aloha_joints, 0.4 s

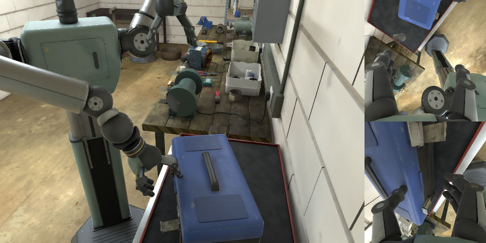R joints 107 2 -116 85 -37 18 -72, 544 171 1129, 4 46 -89, -26 -85 -46, 77, tips 0 -48 145, 23 47 147, 0 47 147, -23 47 147. L joints 17 147 28 125 -81 71 -131, 290 292 1455, 0 0 -100, 0 -100 0, 126, tips 0 76 145, 23 -74 147, 0 -74 147, -23 -74 147. Torso joints 891. Camera 1087 12 1687, -79 31 -53, 37 93 0
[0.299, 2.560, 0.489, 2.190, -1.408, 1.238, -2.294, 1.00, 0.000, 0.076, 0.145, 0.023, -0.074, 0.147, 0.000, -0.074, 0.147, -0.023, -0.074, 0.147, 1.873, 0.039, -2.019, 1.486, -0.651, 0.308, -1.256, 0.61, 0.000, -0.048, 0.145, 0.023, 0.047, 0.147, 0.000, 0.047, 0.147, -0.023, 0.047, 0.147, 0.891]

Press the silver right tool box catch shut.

[0.299, 2.562, 0.494, 2.190, -1.407, 1.241, -2.290, 1.00, 0.000, 0.076, 0.145, 0.023, -0.074, 0.147, 0.000, -0.074, 0.147, -0.023, -0.074, 0.147, 1.806, 0.172, -1.998, 1.582, -0.534, 0.235, -1.306, 0.51, 0.000, -0.037, 0.145, 0.023, 0.047, 0.146, 0.000, 0.047, 0.147, -0.023, 0.047, 0.147, 0.890]
